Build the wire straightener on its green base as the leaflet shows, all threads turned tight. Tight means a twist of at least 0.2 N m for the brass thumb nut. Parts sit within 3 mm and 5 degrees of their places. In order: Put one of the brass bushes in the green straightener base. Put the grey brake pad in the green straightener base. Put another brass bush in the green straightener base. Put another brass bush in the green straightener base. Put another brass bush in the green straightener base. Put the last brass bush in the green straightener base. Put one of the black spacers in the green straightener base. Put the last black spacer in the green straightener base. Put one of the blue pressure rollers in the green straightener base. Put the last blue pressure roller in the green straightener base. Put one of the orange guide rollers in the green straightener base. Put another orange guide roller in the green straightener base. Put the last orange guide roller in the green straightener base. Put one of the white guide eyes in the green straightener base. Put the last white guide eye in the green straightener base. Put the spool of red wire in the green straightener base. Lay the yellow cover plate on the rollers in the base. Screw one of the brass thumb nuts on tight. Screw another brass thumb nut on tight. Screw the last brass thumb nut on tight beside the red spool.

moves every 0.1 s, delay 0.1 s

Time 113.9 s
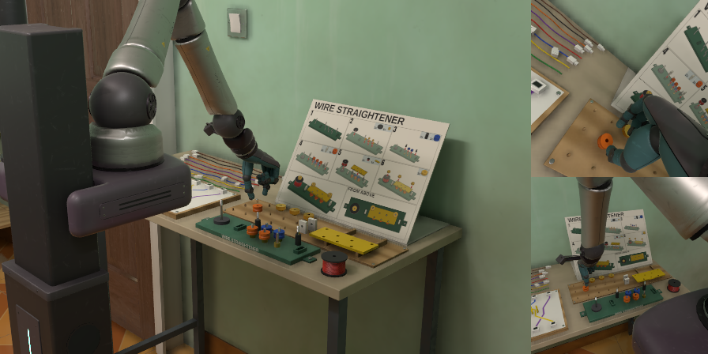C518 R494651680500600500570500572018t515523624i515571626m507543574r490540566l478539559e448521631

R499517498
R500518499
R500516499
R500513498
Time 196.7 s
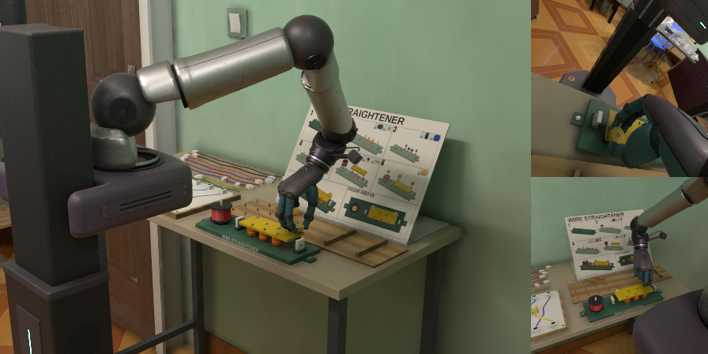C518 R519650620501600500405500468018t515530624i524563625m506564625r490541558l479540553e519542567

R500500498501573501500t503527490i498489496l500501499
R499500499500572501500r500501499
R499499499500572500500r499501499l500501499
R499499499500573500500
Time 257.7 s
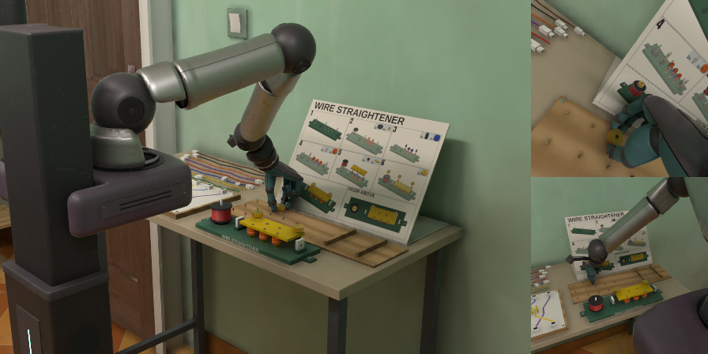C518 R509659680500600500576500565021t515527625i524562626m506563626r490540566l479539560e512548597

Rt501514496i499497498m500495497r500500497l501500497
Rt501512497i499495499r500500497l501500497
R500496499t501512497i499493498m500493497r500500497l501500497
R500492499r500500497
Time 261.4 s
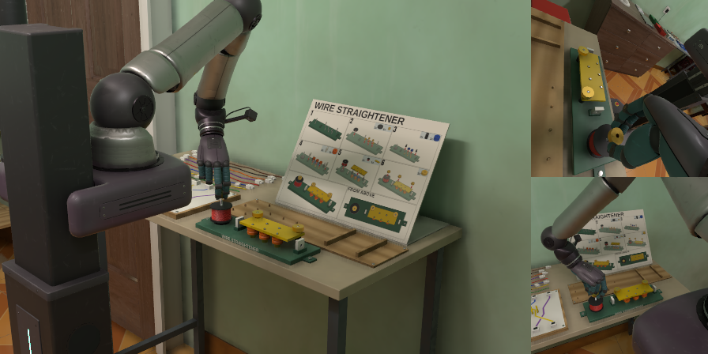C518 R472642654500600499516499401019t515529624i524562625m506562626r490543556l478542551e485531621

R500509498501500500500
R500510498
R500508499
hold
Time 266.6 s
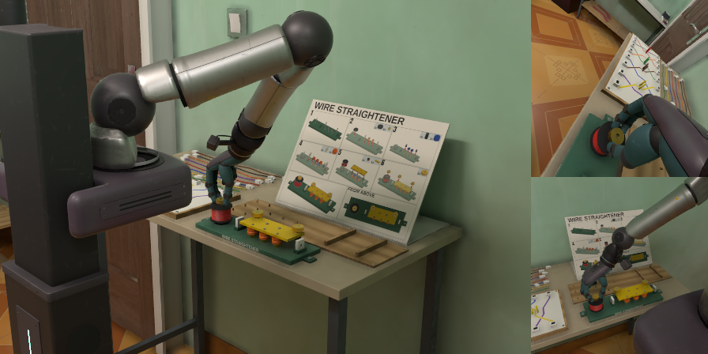C518 R472647654500600498446502584018t516528624i523561625m506562625r490543556l478542551e514533576

R501498498502556500500
R503496498502542498500i500496499m500492498
hold
hold
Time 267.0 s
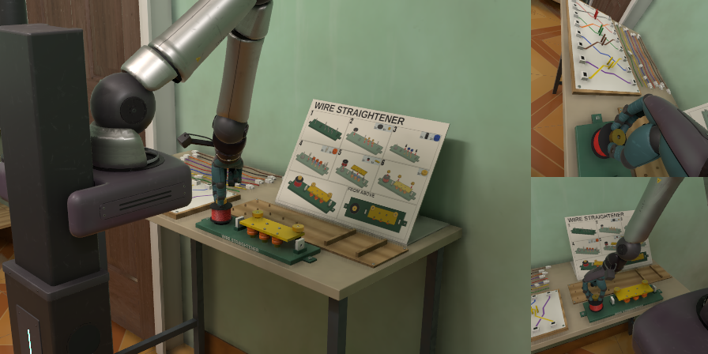C518 R472646654498600500493500600018t516528624i524560625m506562625r490543556l478542551e492513597

hold
R502498498500501499500
R501498498t499513497i498494498m500491496
hold
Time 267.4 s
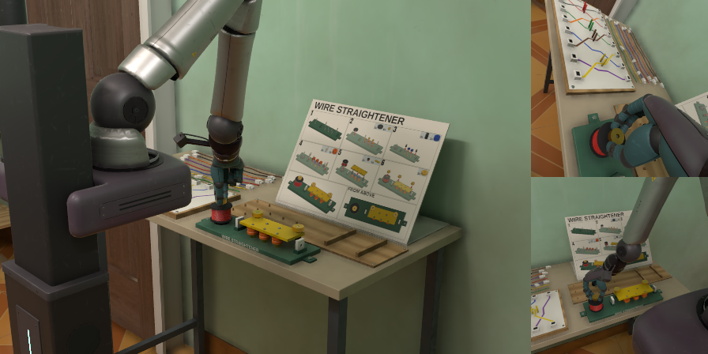C518 R472646654499600500497500600018t517529624i524561626m506562626r490543556l478542551e490512598

Rt498510497i499495498m500493497
Rt499504499i500498499m500497499
Rt500499500i501501500m500501500
Rt500497500i500503500m500503500
Rt500495500i500505500m499505500
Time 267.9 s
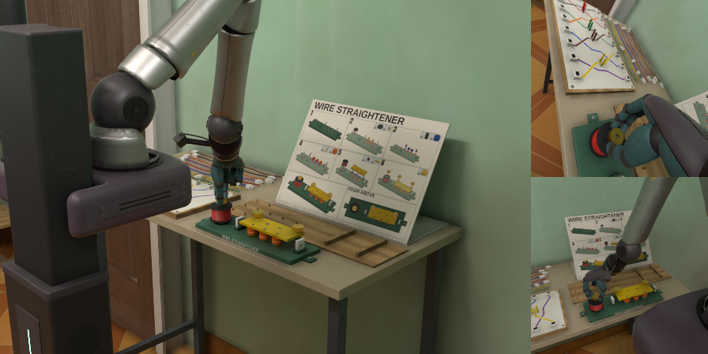C518 R473646654500600500497500600022t517527625i524564626m506564626r490543556l478542551e489512598

Rt499490500i500512500m499511500r500499502l500500502
Rt499494500i500510500m500508500r500498506l501498505
Rt499497500i500506500r500499504l501496505
Rt499500500i499500500r501497504l501498505
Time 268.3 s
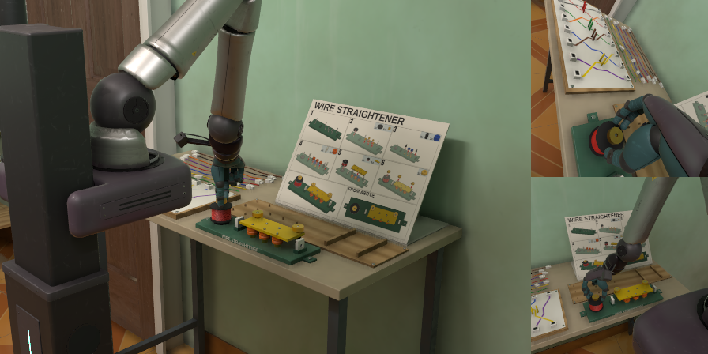C518 R473646654500600500497500600039t516520625i524575626m506574626r490541560l478540555e489512598

Ri500499500r500498504l500500503
R499500499500498500500l500500503
R498500499500484500500r500500502
R498501498500468501500r500501502
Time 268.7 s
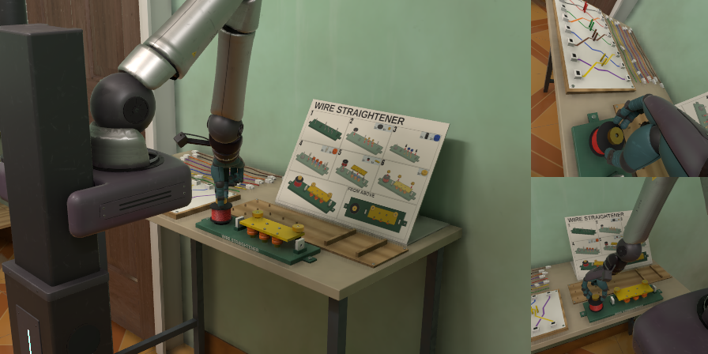C518 R472646654500600500492500600039t516520625i524574626m506574626r490539564l478539559e491512597

R500501498500454500500e581564422
R504499499500446499500e586593411
R506496500502441499500e571608422
R507495500502436500500
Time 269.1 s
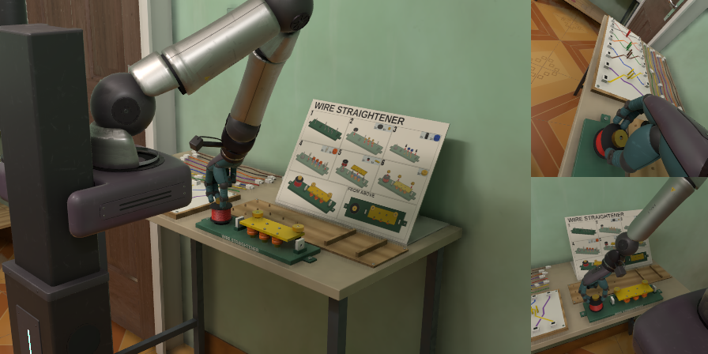C518 R471647654501600498442502581038t515520625i524574626m506573625r490540566l478539559e515535575

R505496500502431501500e528597484
R503497500501427501500e512576516
R501498499500425502500
R499498499499424501500
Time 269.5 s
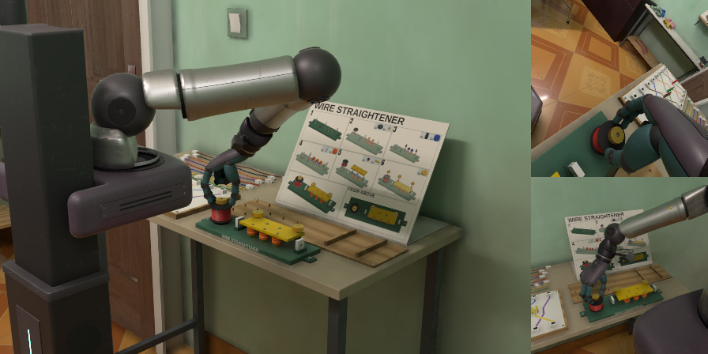C518 R473646654501600500402501518039t515520625i524574626m506574626r490540566l478539559e522561574

R498499499499424501500
R498499499499423501500
R498499500499423500500e472495569
R498498500499424500500
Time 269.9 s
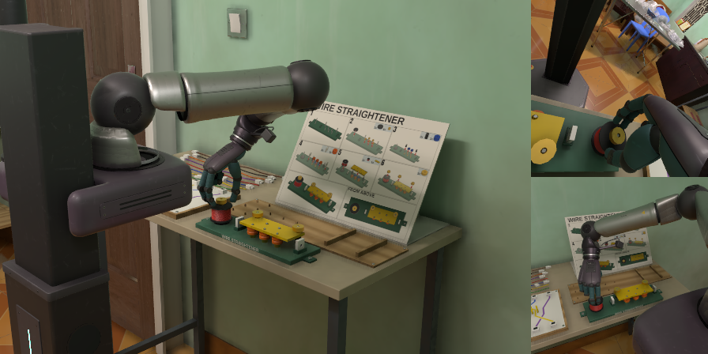C518 R473646654500600501421501439039t515520625i524574626m506574626r490540566l478539559e516565594

R498498500499424499500
R499498499499424499500
R499498500499424499500e470474540
R500498500499424499500
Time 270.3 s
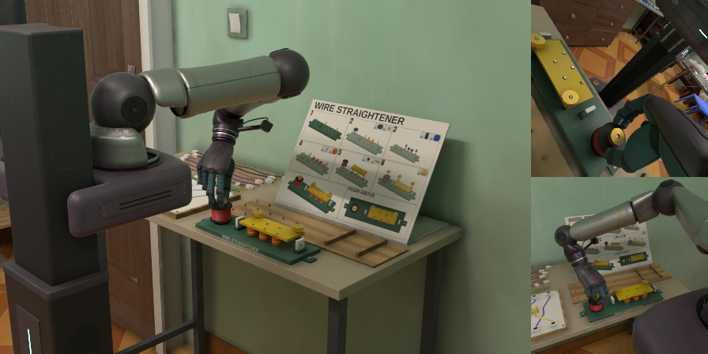C518 R473646654499600501491501400039t515520625i524574626m506574626r490540566l478539559e508560609

R499498500499424499500
R499499499500424499500
R499499499500424499500
R500499499500424499500
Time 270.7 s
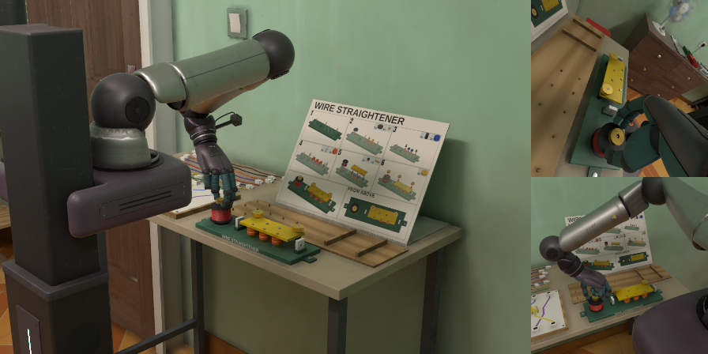C518 R473646654499600501568501426039t515520625i524574626m506574626r490540566l478539559e502551614

R499498499500424499500
R499499499500424499500
R499499498500424499500e508469473
R499499498500424499500
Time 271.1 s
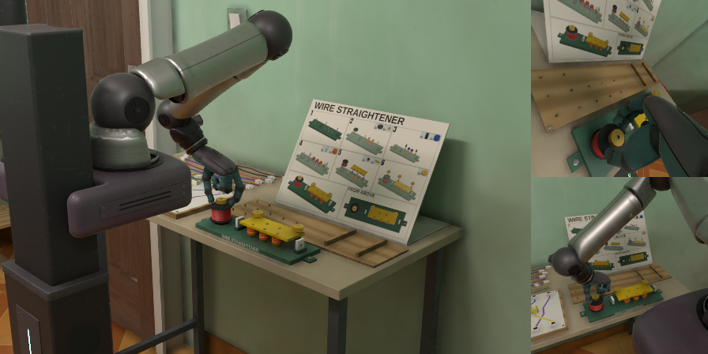C518 R473646655500600501600500501039t515520625i524574626m506574626r490540566l478539559e502541610

R499498498500425500500e516471455
R499498498500425500500
R498498498500424500500e516473443
R499499497500424500500
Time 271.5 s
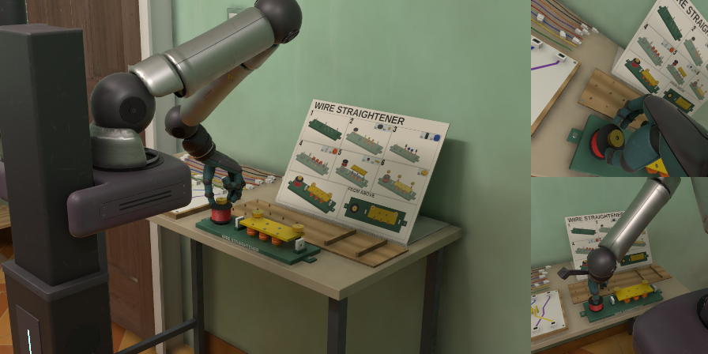C518 R473646655499600500567501574039t515520625i524574626m506574626r490540566l478539559e506532595

R499499497501424500500
R500499497501424500500
R501499497501424500500
R502499497500424500500
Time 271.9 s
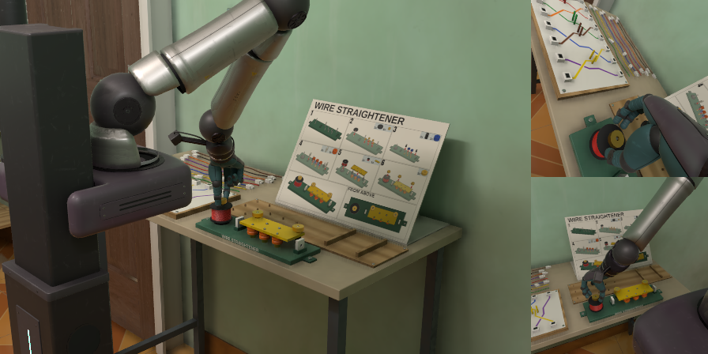C518 R472646655500600500490500600039t515520625i524574626m506574626r490540566l478539559e508525583

R503499496500425500500e501503503
R503499497500425500500e501511516
R503499498500425501500
R503499499499425501500
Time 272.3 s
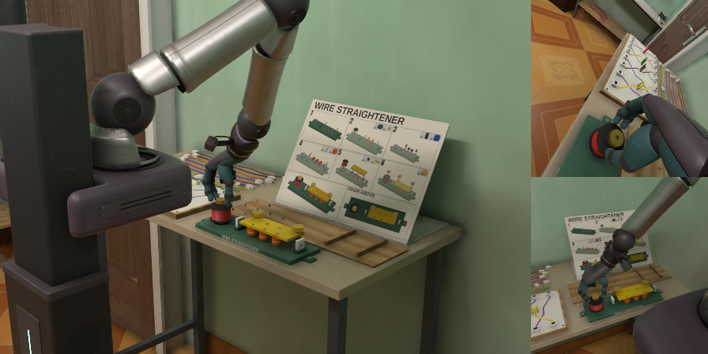C518 R472646654501600501414500551039t515520625i524574626m506574626r490540566l478539559e508526586

R502500499499425500500
R502499499499425500500
R502499500499425500500
R501499501499425500500
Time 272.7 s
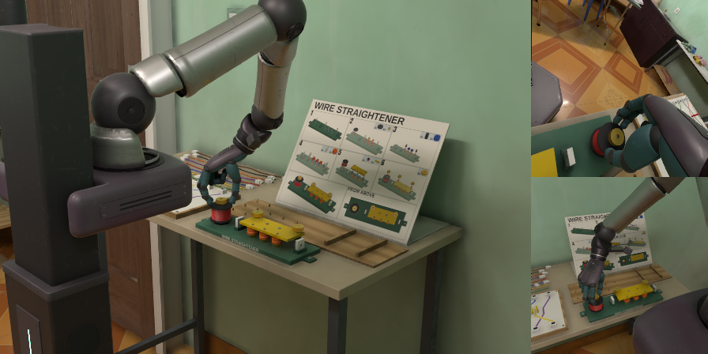C518 R472646654501600501402501481039t515520625i524574626m506574626r490540566l478539559e506534598

R500499501499425500500
R500499501499425500500
R500498502499425500500
R500499502499425500500
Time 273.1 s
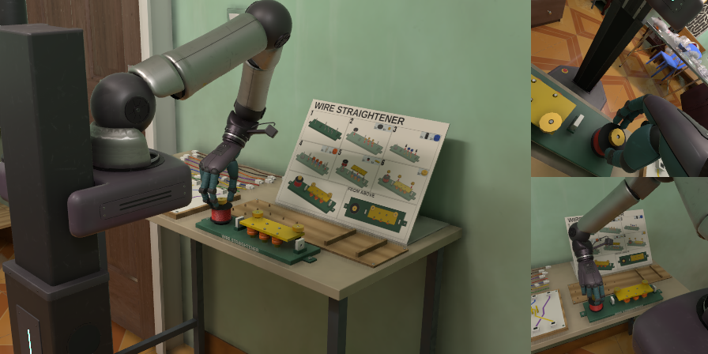C518 R473646654500600501447501415039t515520625i524574626m506574626r490540566l478539559e498538613

R499499502499426500500
R499499502499443499500
R499498501500465499500
hold
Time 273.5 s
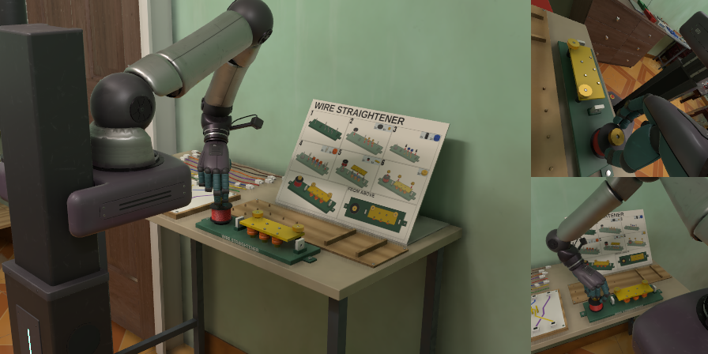C518 R473646654500600500511500401039t515520625i524574626m506574626r490540566l478539559e490537620

R499499500500495500500
hold
hold
Rt500505500i500496500m500496500
